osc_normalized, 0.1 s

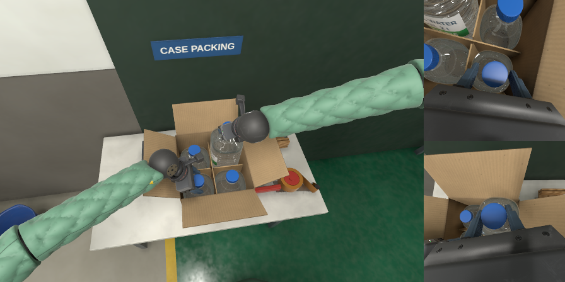R 768 51 373, 58 10 -81, 17 -99 0, 47. L 642 190 244, -4 -47 -88, -100 7 0, 66. Camera 344 235 1014, 51 -15 -85, -24 -97 3

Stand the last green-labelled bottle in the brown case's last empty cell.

[-0.002, -0.002, -0.147, 0.000, 0.000, 0.000, 0.33, 0.001, -0.001, 0.000, 0.000, 0.000, 0.000, -0.20]
